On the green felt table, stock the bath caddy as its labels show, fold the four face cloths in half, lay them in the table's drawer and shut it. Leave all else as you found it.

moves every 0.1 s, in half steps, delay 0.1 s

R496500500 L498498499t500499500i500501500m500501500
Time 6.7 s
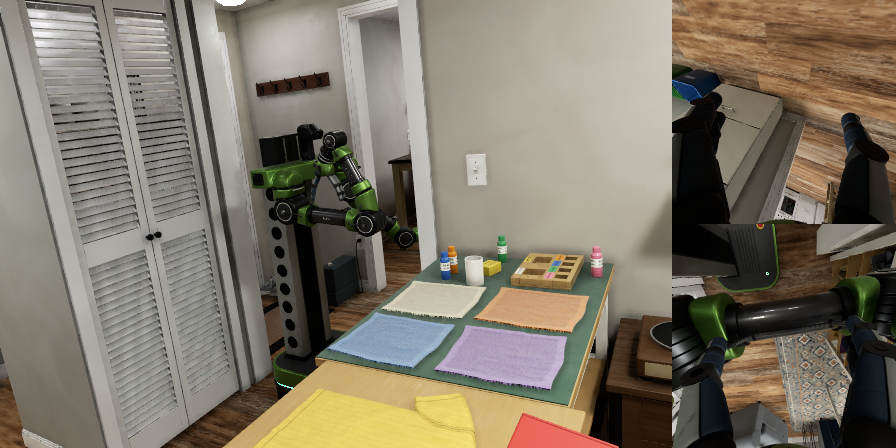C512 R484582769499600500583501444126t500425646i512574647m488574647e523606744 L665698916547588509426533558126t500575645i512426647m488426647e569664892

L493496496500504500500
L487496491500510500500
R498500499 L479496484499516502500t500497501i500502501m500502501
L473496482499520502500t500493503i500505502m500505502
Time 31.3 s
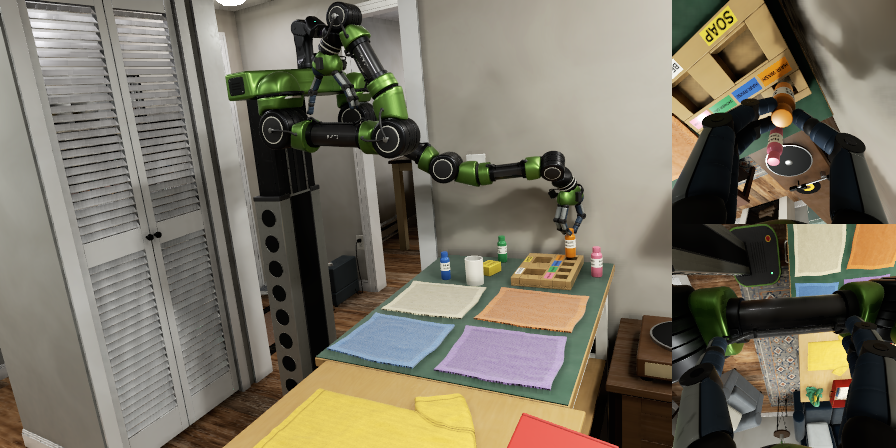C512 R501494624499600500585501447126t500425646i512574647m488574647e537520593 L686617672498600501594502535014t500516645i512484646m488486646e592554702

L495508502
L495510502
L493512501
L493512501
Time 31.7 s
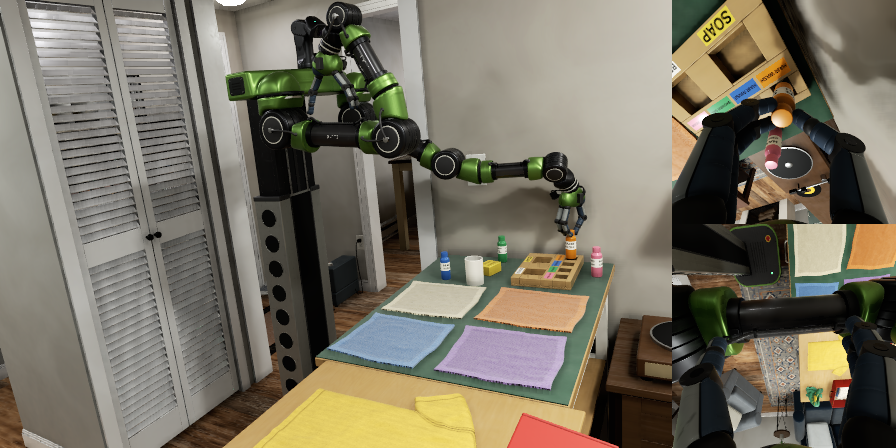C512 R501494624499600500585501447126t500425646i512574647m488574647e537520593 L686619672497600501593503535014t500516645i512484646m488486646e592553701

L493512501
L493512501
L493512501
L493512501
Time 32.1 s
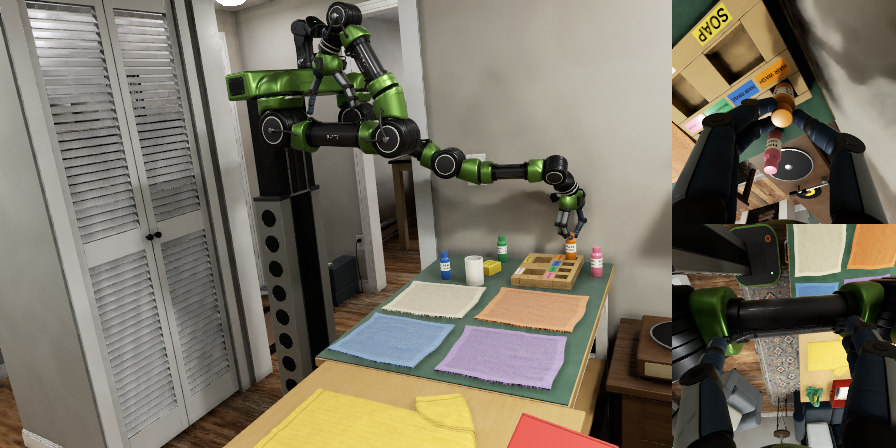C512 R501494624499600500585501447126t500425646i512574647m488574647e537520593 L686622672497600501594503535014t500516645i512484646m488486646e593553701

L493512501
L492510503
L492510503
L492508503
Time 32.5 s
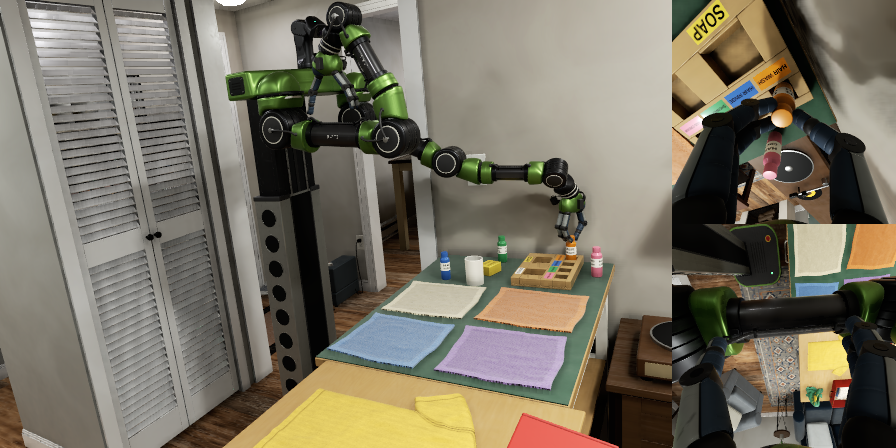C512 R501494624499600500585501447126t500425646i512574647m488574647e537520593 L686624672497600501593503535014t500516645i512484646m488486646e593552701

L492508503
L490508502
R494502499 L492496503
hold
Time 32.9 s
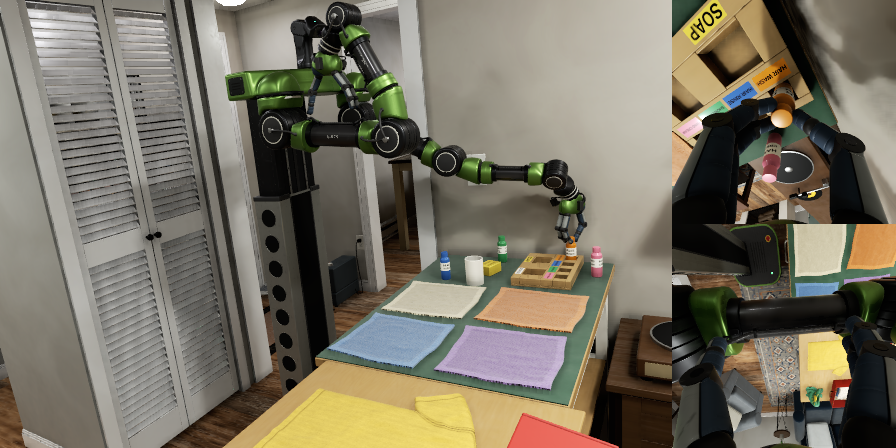C512 R501494624499600500585501447126t500425646i512574647m488574647e537520593 L686625672497600501594502535014t500516644i512484646m488486646e593551701

hold
hold
hold
hold
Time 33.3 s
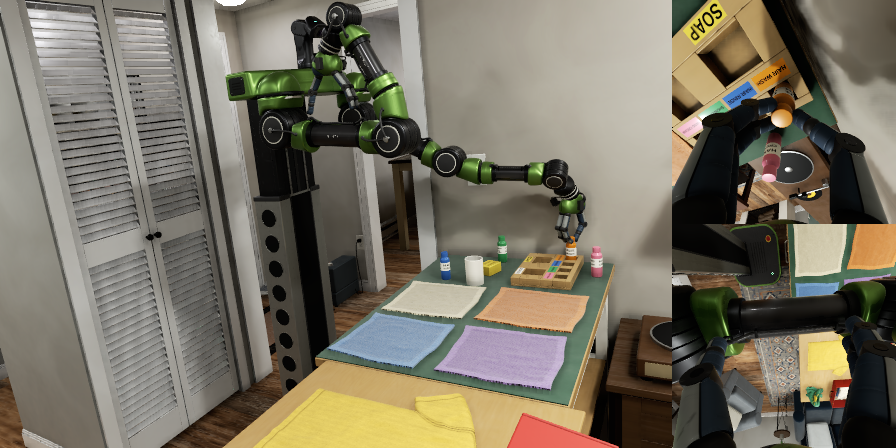C512 R501494624499600500585501447126t500425646i512574647m488574647e537519593 L686624672497600501593503535014t500516644i512484646m488486646e593552701

Lt500494498m500504499
Lt500498499i500503499m500502500
L493498501t500501500i500499500m500499500
Lt500502500i500498500m500498500
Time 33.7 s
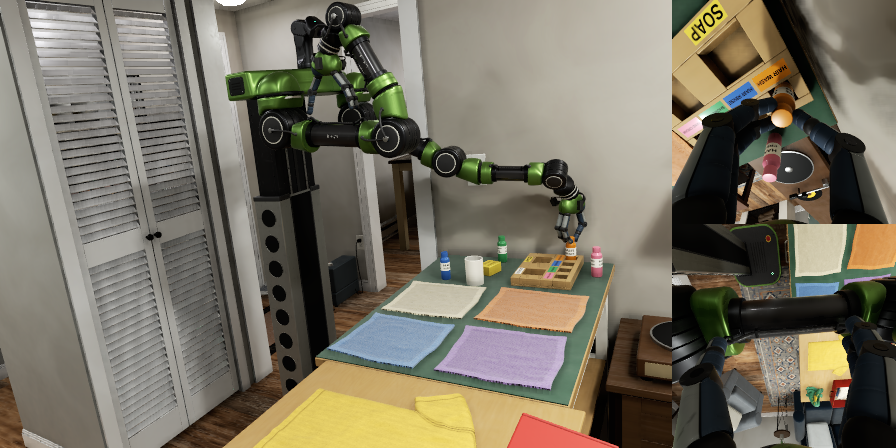C512 R500494624499600500584501447126t500425646i512574647m488574647e537519593 L686624672497600501594503535015t500517645i512484646m488485646e593552701

Lt500503500i500497500m500497500
Lt500504500i500496500m500496500
Lt500505500i500494500m500494500
Lt500505500m500494500
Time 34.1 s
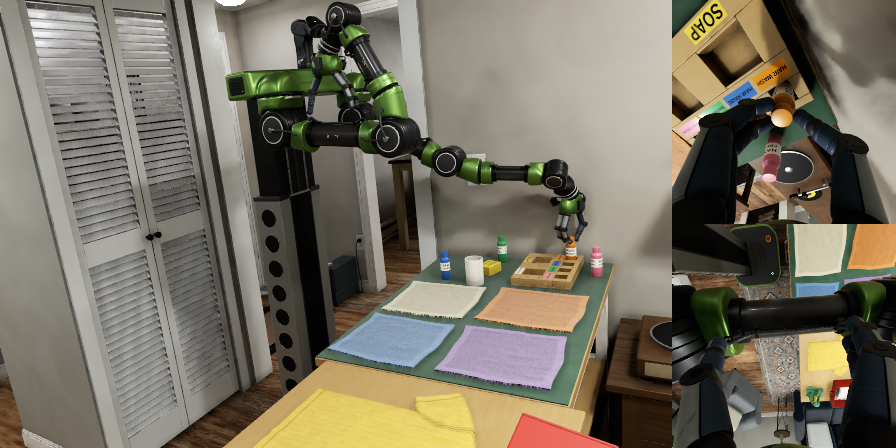C512 R501494624499600500585501447126t500425646i512574647m488574647e537519593 L686624672497600501594503535023t500520645i512480646m488482646e593551701

hold
Lt500502501
Lm500499501
hold
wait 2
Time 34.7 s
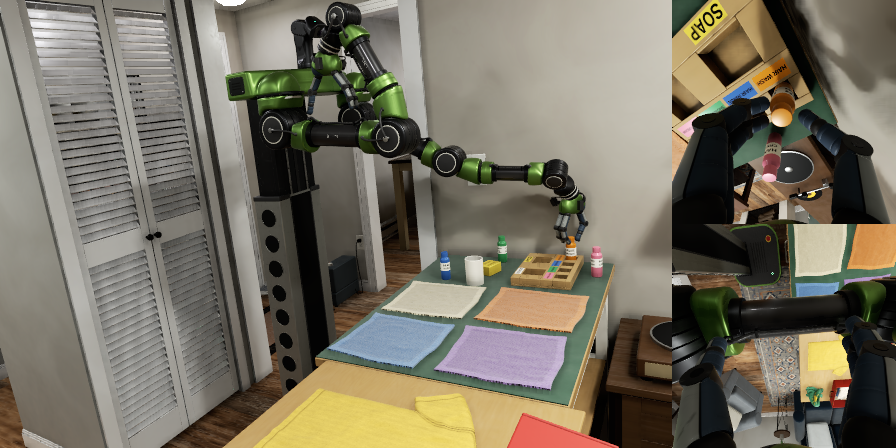C512 R500494624499600500585501447126t500425646i512574647m488574647e537519593 L686624672497600501594503535032t500525646i512476646m488476647e593551701

hold
hold
L491498504
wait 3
L493496501
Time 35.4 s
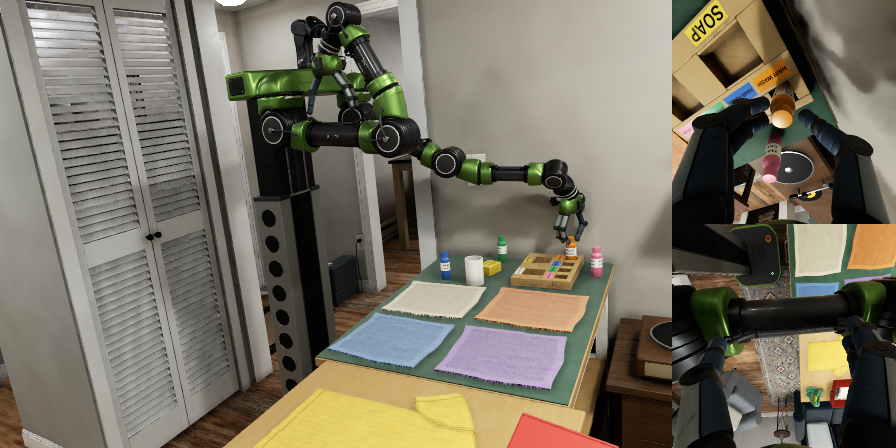C512 R500494624499600500585501447126t500425646i512574647m488574647e537519593 L686624672497600501593503535032t500525646i512476646m488476647e593552701

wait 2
L493482501
L494466499
L492450498
L485444499t500501500m500499500
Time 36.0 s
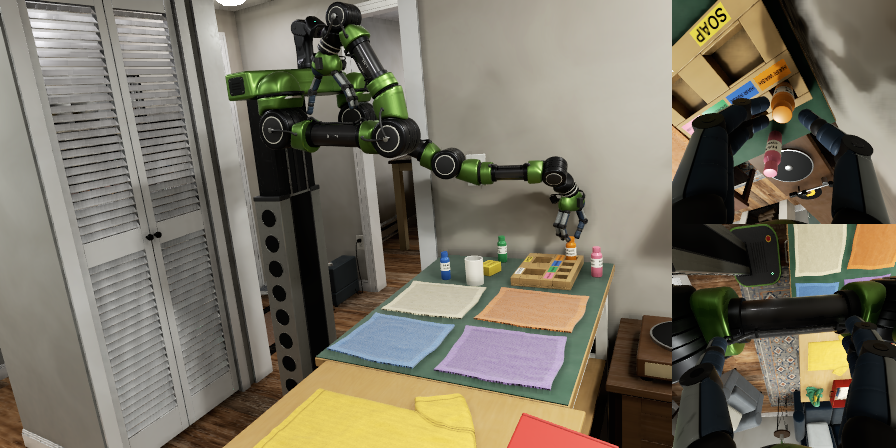C512 R501494624499600500585501447126t500425646i512574647m488574647e537519593 L686619672497600501594503535032t500525646i512476646m488476647e592554701

L465446502499502497500
L445454505i500499501
L424462508500502496500
L410470507i500499500m500499500
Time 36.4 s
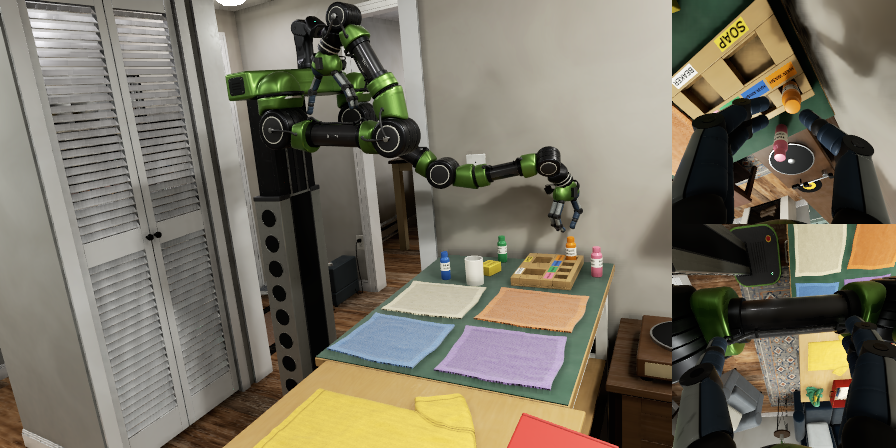C512 R501494624499600500584501447126t500425646i512574647m488574647e537520593 L679612672499600500594501535033t500526646i512475647m488476647e585565704

L399480508499504497500
L394488508500506500500t500501500i500499500
L388496507500508500500i500499500
L385498505500510500500m500499500
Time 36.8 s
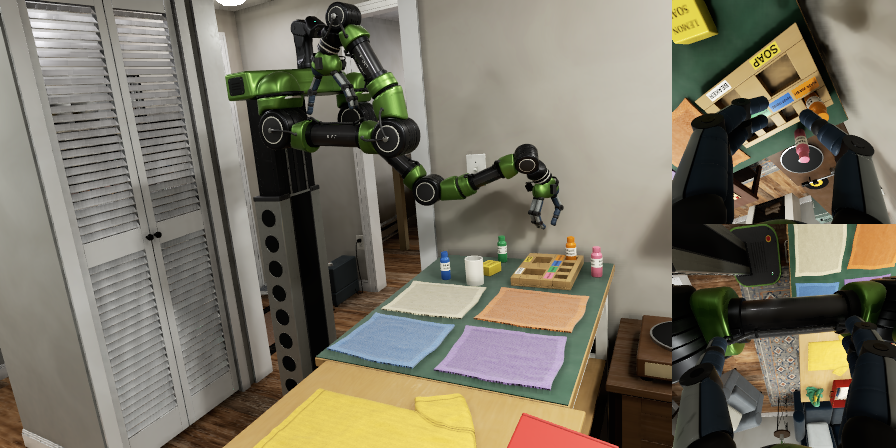C512 R500494624499600500584501447126t500425646i512574647m488574647e537520593 L660609674501600500595500531035t500527646i512475647m488475647e572578707

L381500503500512500500
L379498502502512501500t500501500i500499500
L376498503502512501500
L376500503501512503500i500499500m500499500
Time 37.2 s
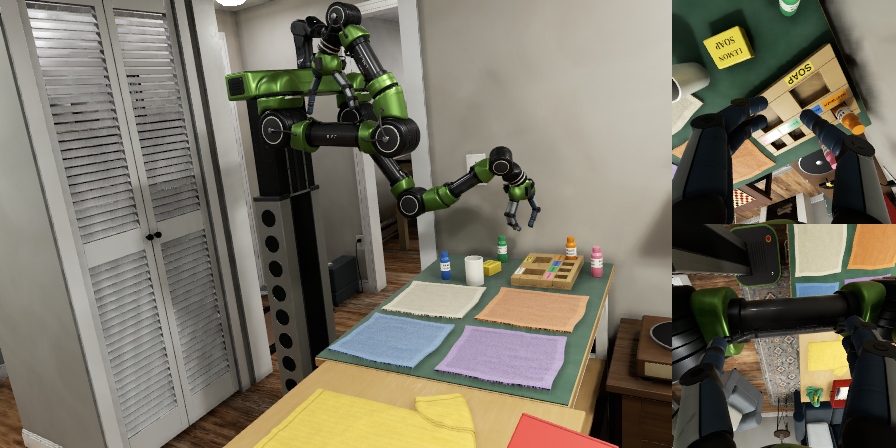C512 R500494624499600500585501447126t500425646i512574647m488574647e537520593 L640608675501600500597499525037t500527646i512474647m488474647e558588712

L376500503501512503500
L375500502501512503500t500501500i500499500
L376500503500512500500
L376502503500512500500i500499500m500499500
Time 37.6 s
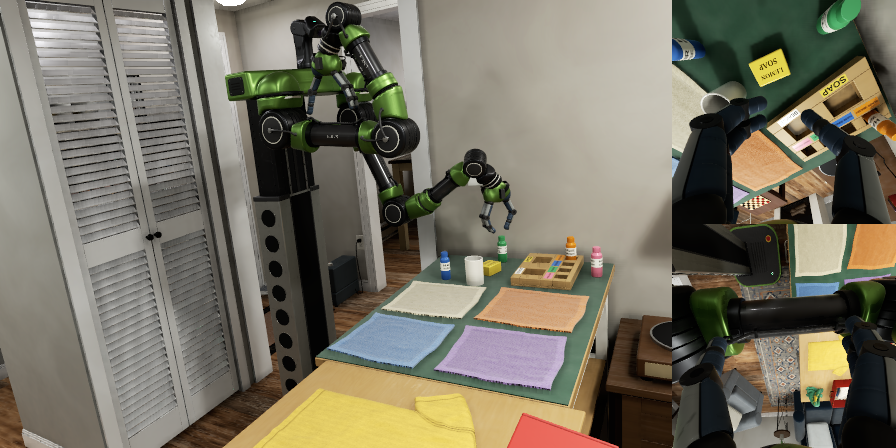C512 R500494624499600500585501447126t500425646i512574647m488574647e537520593 L620608675501600500598499518038t500528646i512473647m488473647e545595717

L379502502502512501500
L382500502501512503500t500501500i500499500
L385502503501512503500
L390504503499510502500
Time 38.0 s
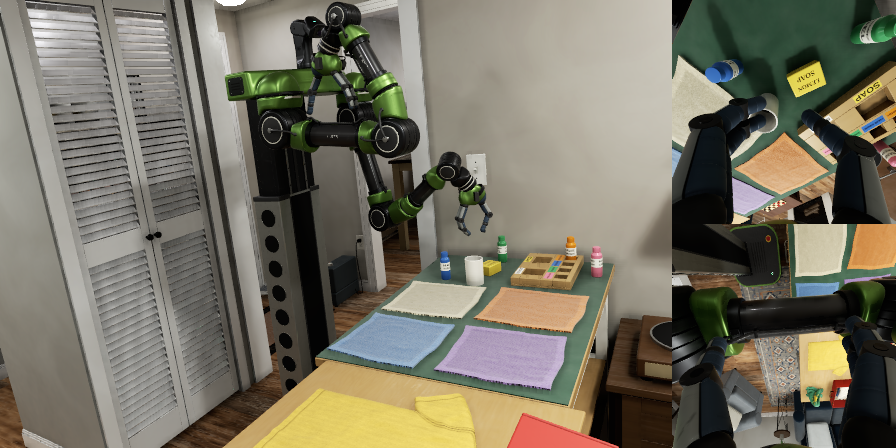C512 R500494624499600500585501447126t500425646i512574647m488574647e537520593 L600608676501600500599499511040t500529646i512472647m488473647e533599724

L396514504
L405526505
L417540504
L432550505t500499500
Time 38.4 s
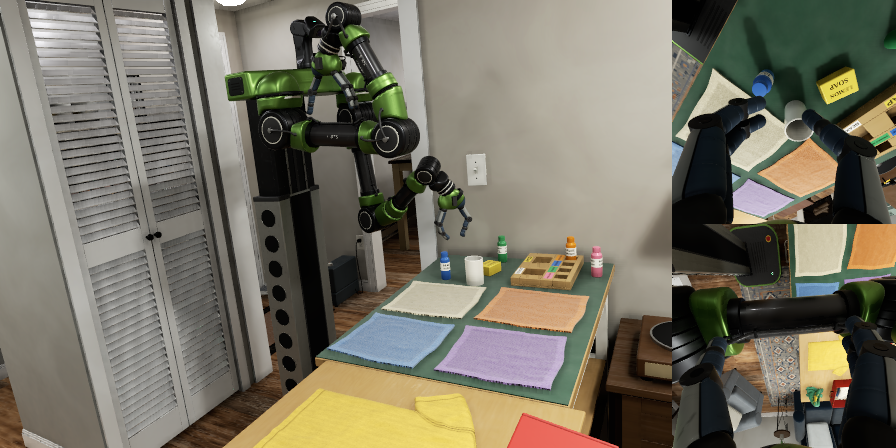C512 R500494624499600500585501447126t500425646i512574647m488574647e537520593 L585613677501600500600499509040t500529646i512472647m488473647e524601732

L453558503
L472562501i500501500
L488560498
L494552499
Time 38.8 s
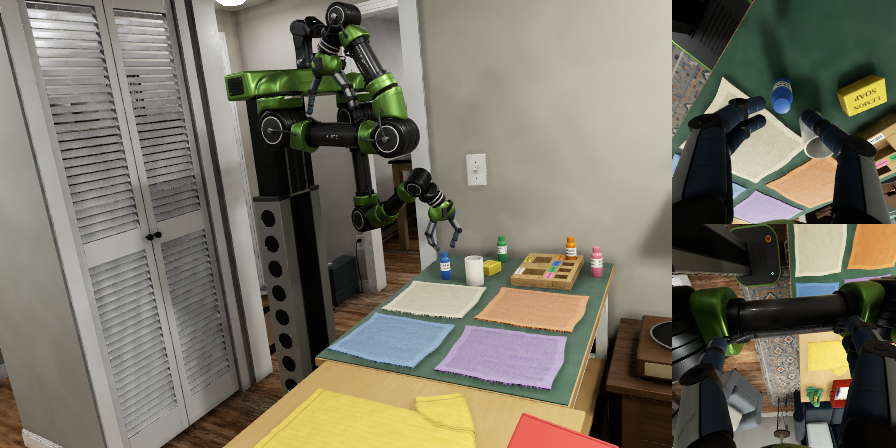C512 R500494624499600500585501447126t500425646i512574647m488574647e537520593 L581622677500600500600500509039t500528646i512473647m488473647e519601739

L496536498
hold
hold
hold
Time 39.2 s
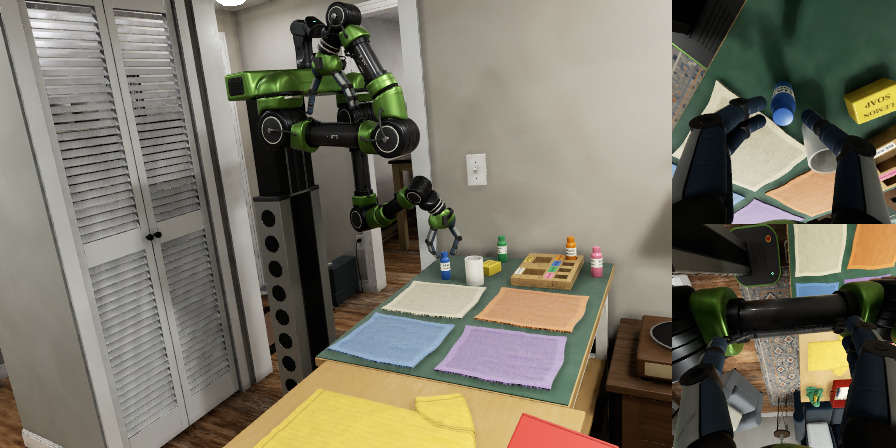C512 R500494624499600500585501447126t500425646i512574647m488574647e537520593 L581626677500600500600500509039t500528646i512473647m488473647e518601741

hold
hold
hold
L499502497
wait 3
Lt500495500i500505500m500505500
Lt500487500i500512500m500513500
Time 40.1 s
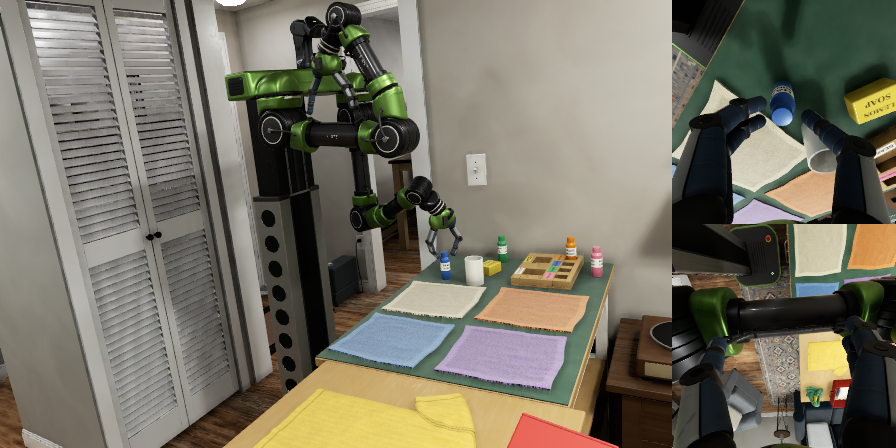C512 R500494624499600500585501447126t500425646i512574647m488574647e537520593 L581626677500600500600500509037t500527646i512474647m488473647e518601741

Lt500487500i500512500m500513500
Lt500497499i500502499m500502499
Lt500495498i500505499m500505498
Lt500492497i500507498m500506498
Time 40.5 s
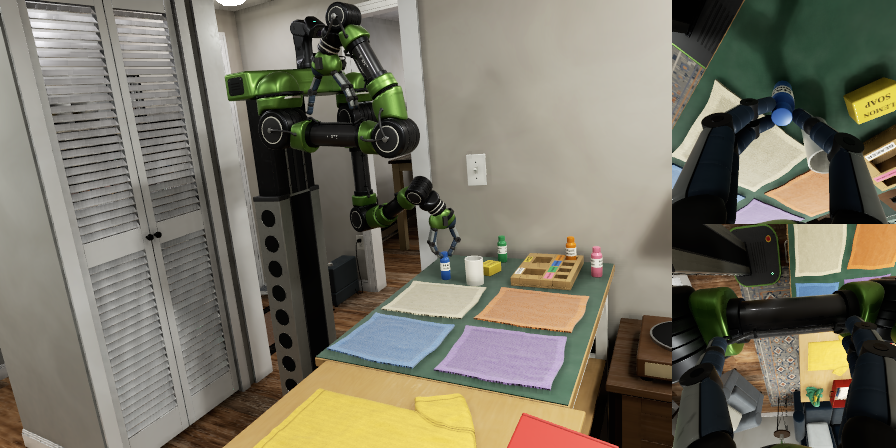C512 R500494624499600500585501447126t500425646i512574647m488574647e537520593 L581626677500600500600500509019t500518646i512482647m488483647e518601741

Lt500494498i500505499m500505499
Li500504499
Lt500495498i500505498m500504498
Lt500493498i500506498m500505498
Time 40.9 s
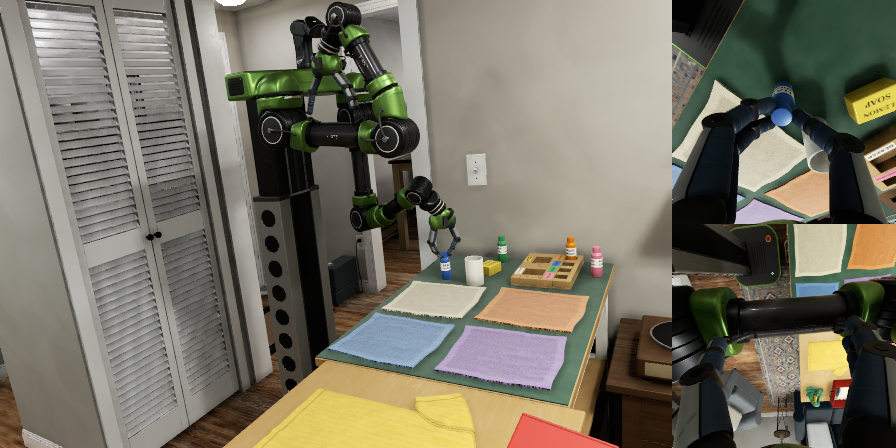C512 R500494624499600500585501447126t500425646i512574647m488574647e537520593 L581626677500600500600500509015t500516645i512483647m488485646e518601741

hold
hold
L496486498i500507498
L498470499
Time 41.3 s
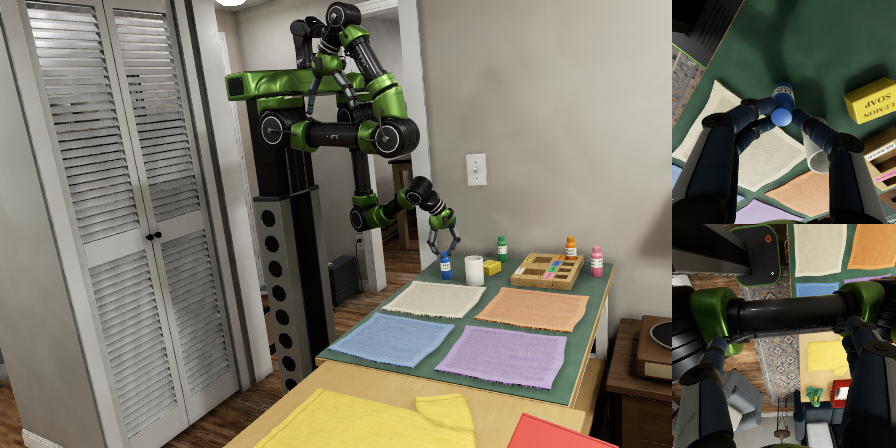C512 R500494624499600500585501447126t500425646i512574647m488574647e537520593 L581625677500600500600500509014t500516645i512484646m488485646e518601741

L502454501503500499500
L510446503m500505499
L528446508t500492497m500506498
L545452512t500491496i500508497m500507498
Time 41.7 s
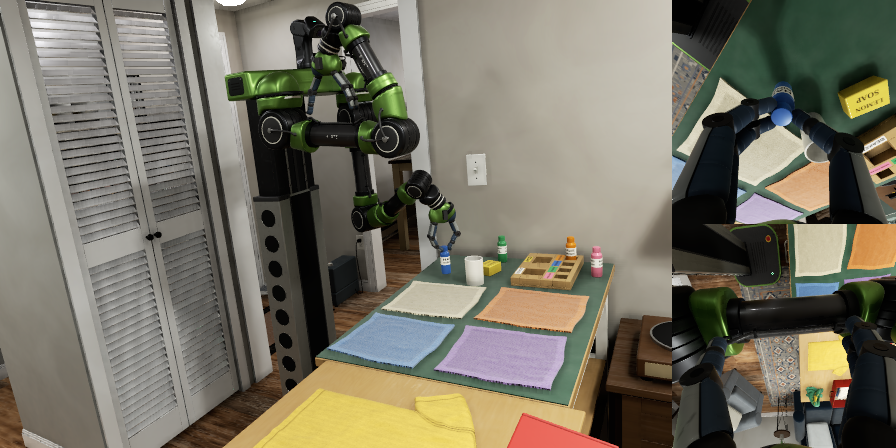C512 R500494624499600500585501447126t500425646i512574647m488574647e537520593 L583617678500600500600500509014t500515645i512484646m488485646e521601737

L561460516
L574466518i500509497
L584472517t500491497
L593478512
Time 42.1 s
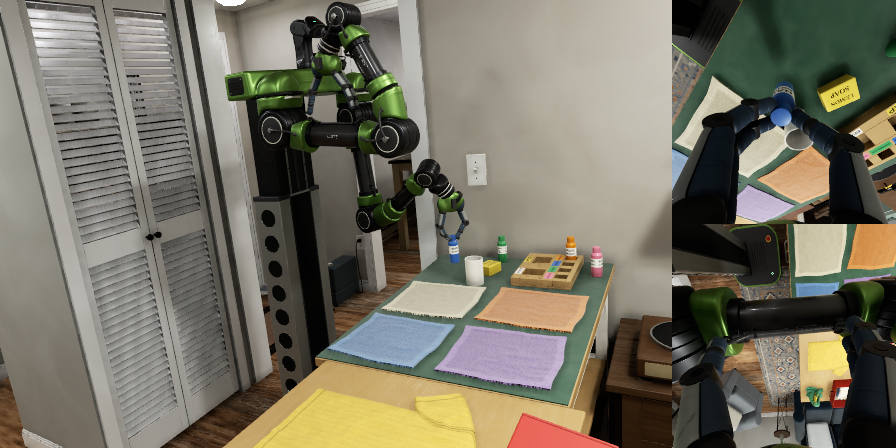C512 R501494624499600500585501447126t500425646i512574647m488574647e537520593 L593611680500600501600500509014t500515644i512484646m488485646e527601730

L599486504
L604494496
L607498486
L608498479
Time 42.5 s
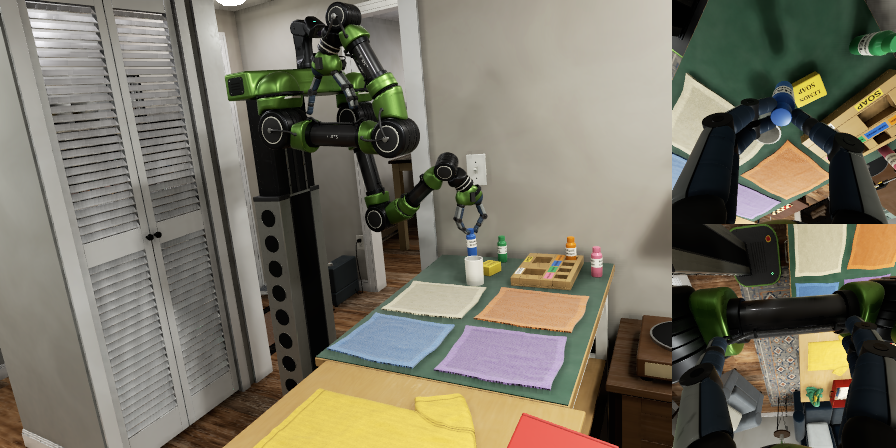C512 R501494624499600500585501447126t500425646i512574647m488574647e537520593 L613609681500600501600500509014t500515645i512484646m488485646e537598723

L607498472
L607498468
L606498465
L605498462
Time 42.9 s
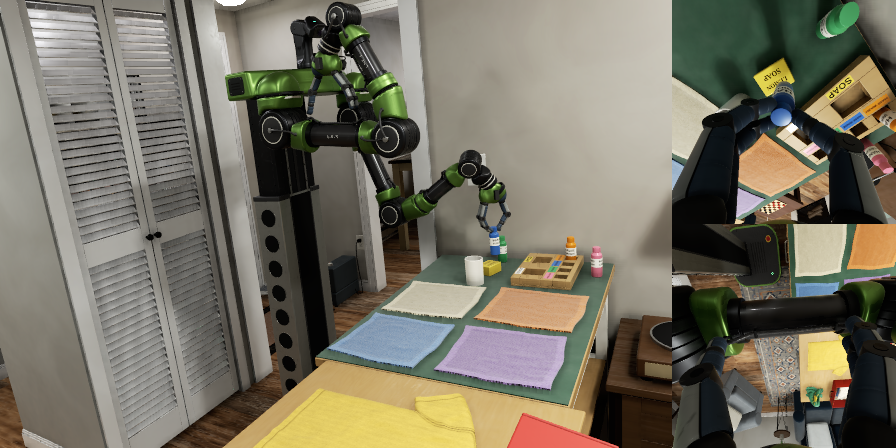C512 R501494624499600500585501447126t500425646i512574647m488574647e537520593 L631609676500600501600500509014t500515645i512484646m488485646e550593716

L604498462
L601500462
L599500461
L595500464
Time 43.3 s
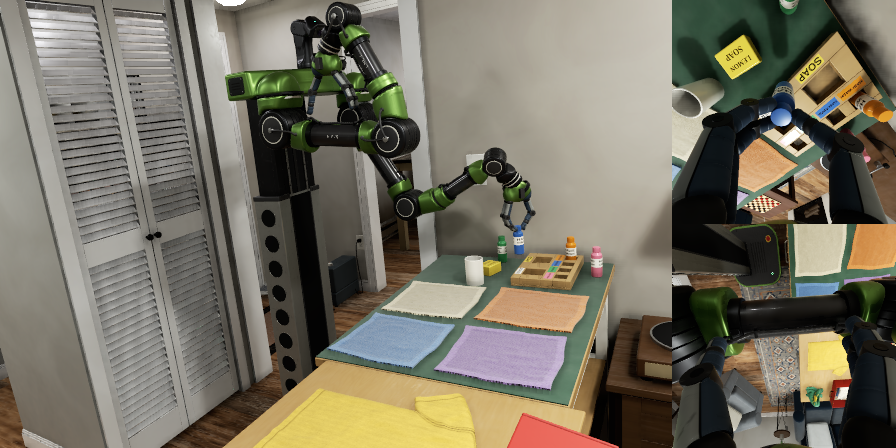C512 R501494624499600500585501447126t500425646i512574647m488574647e537520593 L647609670500600501600500509014t500515645i512484646m488485646e563585709

L591498464
L586500466
L578506466
L572514470
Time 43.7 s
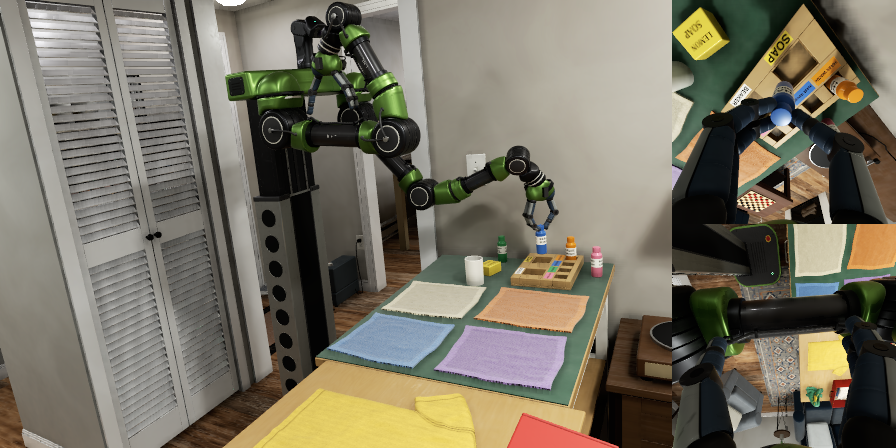C512 R501494624499600500585501447126t500425646i512574647m488574647e537520593 L663609665500600501600500509014t500515645i512484646m488485646e574575704

L561522473
L552530478
L541532481
L532530485
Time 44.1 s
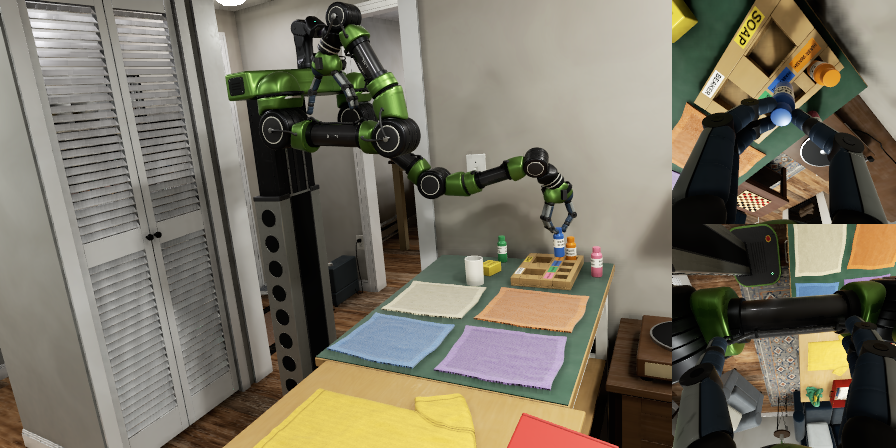C512 R501494624499600500585501447126t500425646i512574647m488574647e537519593 L675614660500600501600500509014t500515645i512484646m488485646e582566700

L519518490
L507508495
hold
hold
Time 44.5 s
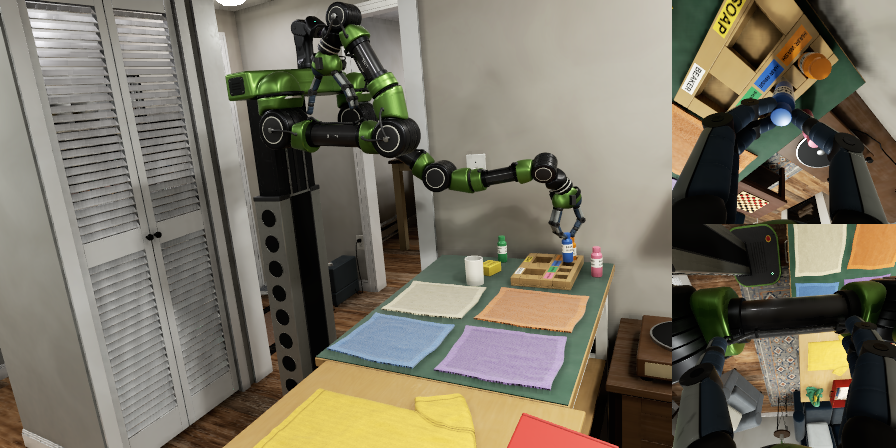C512 R501494624499600500585501447126t500425646i512574647m488574647e537519593 L678616659500600501600500509014t500515645i512484646m488485646e584563699

hold
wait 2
L498502499498500504500
L501504498497500505500
L501506498497500505500
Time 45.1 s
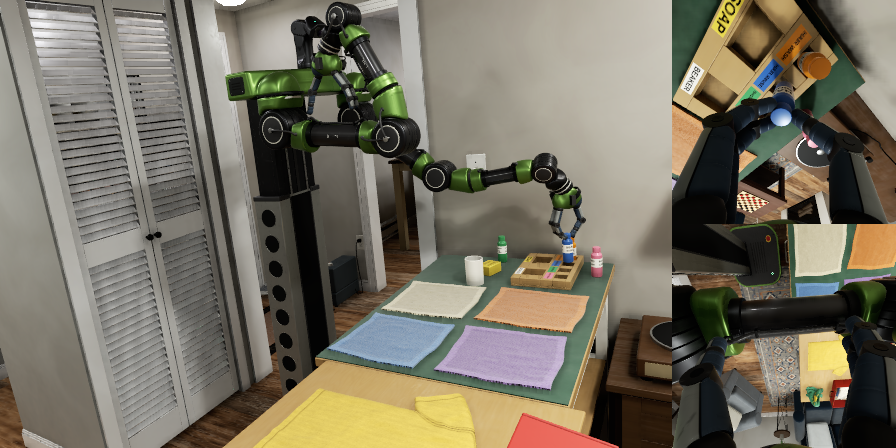C512 R500494624499600500585501447126t500425646i512574647m488574647e537520593 L678617659499600500600501509014t500515645i512484646m488485646e585562699

L498510499
L496512500
L496512500
L496512500
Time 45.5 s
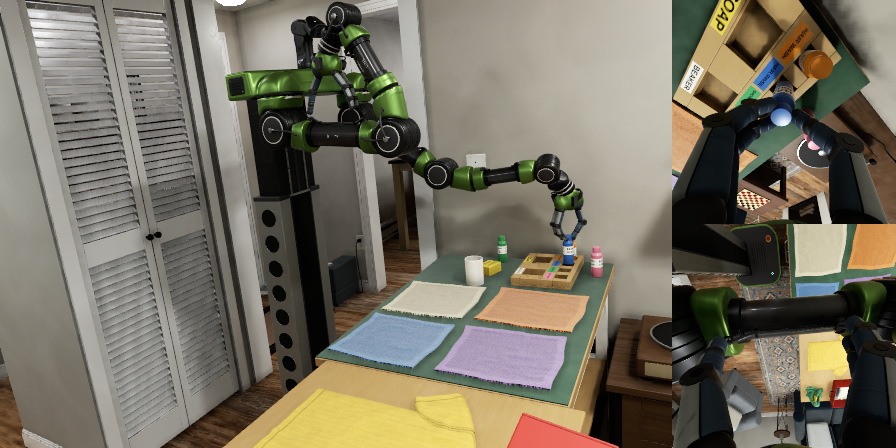C512 R501494624499600500585501447126t500425646i512574647m488574647e537520593 L678618659497600499600503509014t500515645i512484646m488485646e585561699

L496514500
L497514501
L497514501
L496512500
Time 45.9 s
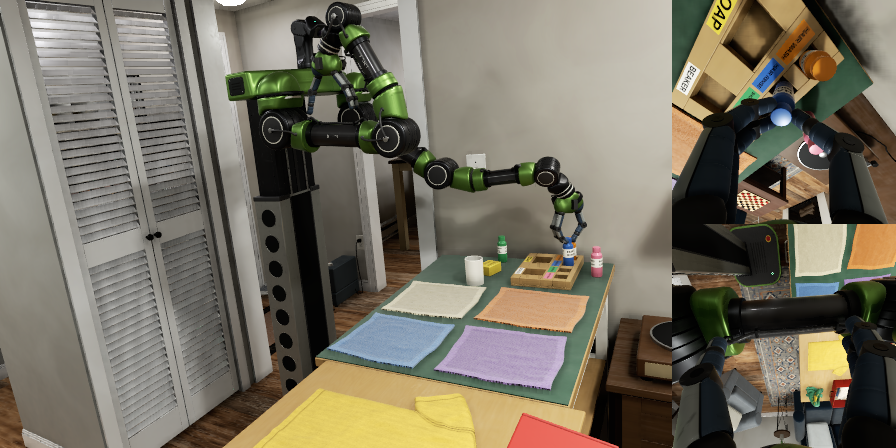C512 R500494624499600500585501447126t500425646i512574647m488574647e537519593 L678621659497600499600503509014t500515645i512484646m488485646e586561699

L496512500
L496512500
L496510500
L496508500t500492497i500510496m500508497
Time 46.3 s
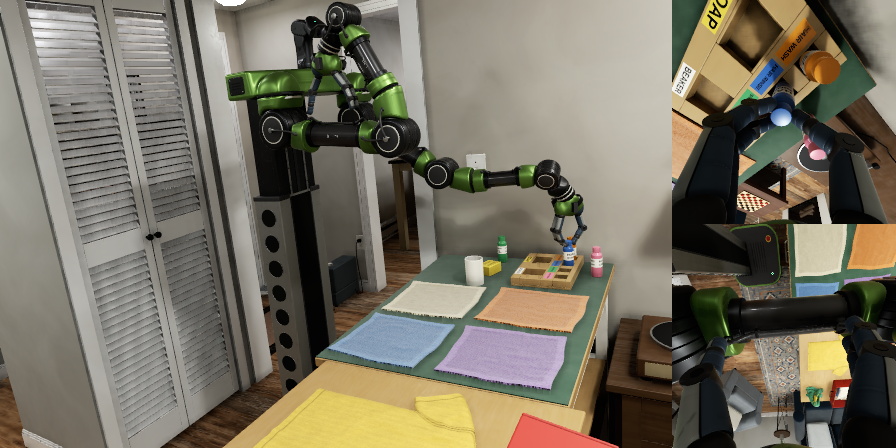C512 R501494624499600500585501447126t500425646i512574647m488574647e537519593 L678623659497600499600503509014t500515645i512484646m488485646e586561699

L496506500
L496506500
hold
hold
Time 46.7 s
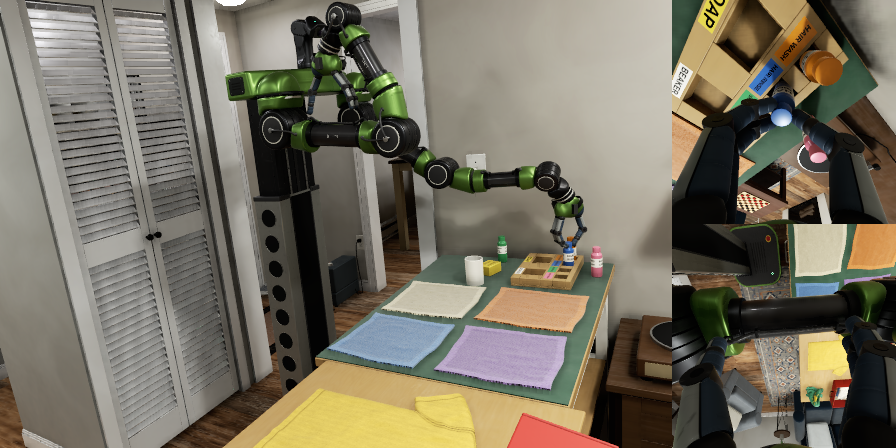C512 R500494624499600500585501447126t500425646i512574647m488574647e537519593 L678624659497600499600503509013t500515645i512484646m488485646e586560699

R494502499 L496498500
hold
hold
hold
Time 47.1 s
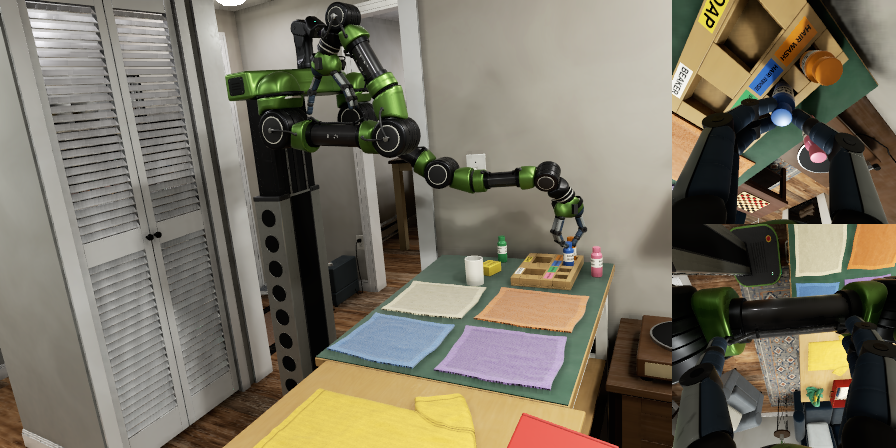C512 R500494624499600500585501447126t500425646i512574647m488574647e538519593 L678624659497600499600503509014t500515645i512484646m488485646e586561699

R496502495
hold
L496500500t500495498i500505498m500504498
Lt500499500i500501500m500501500
Lt500501500i500499500m500499500
Lt500502500i500498500m500497500
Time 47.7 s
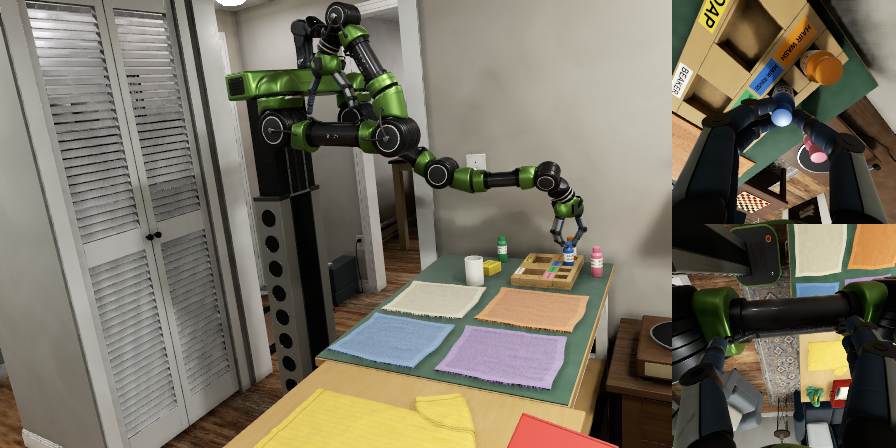C512 R500494624499600500585501447126t500425646i512574647m488574647e537519593 L678624659497600499600503509016t500517645i512483646m488484646e586561699

Lt500504500i500497500m500496500
Lt500507500i500494500m500493500
Li500494500
Lt500504500i500496500
hold
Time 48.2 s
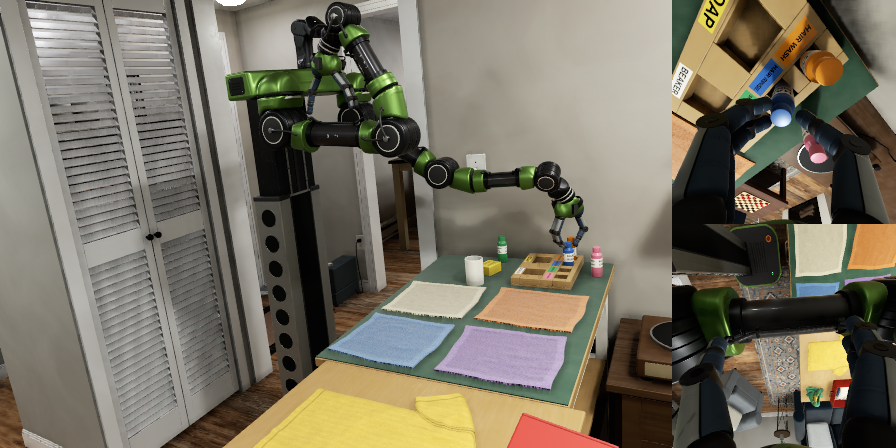C512 R500494624499600500585501447126t500425646i512574647m488574647e537519593 L678624659497600499600503509030t500524645i512476646m488477646e586561699

Lt500501500
hold
Lm500499500
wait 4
L495498502
hold
hold
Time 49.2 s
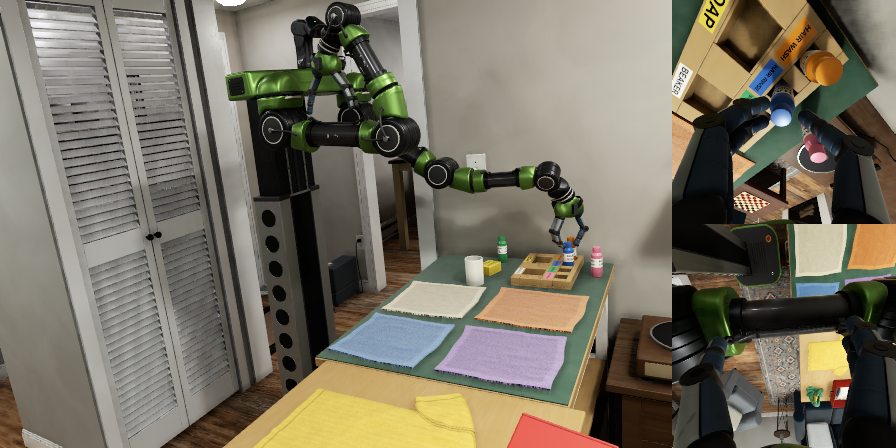C512 R500494624499600500585501447126t500425646i512574647m488574647e537519593 L678624659497600499600503509031t500525645i512476646m488476646e586561699

hold
L493484501
L493470501
L493454501
L490448506501496498500t500501500i500499500
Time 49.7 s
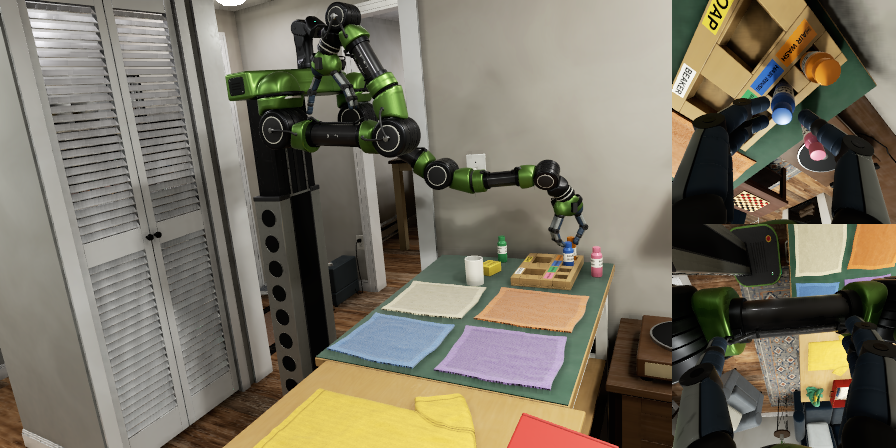C512 R500494624499600500585501447126t500425646i512574647m488574647e537519593 L678620659497600499600503509031t500525645i512476646m488476646e585562699

L476452519501492498500
L462460534502488496500i500499500m500499500
L447472549502484496500
L440480559502484496500
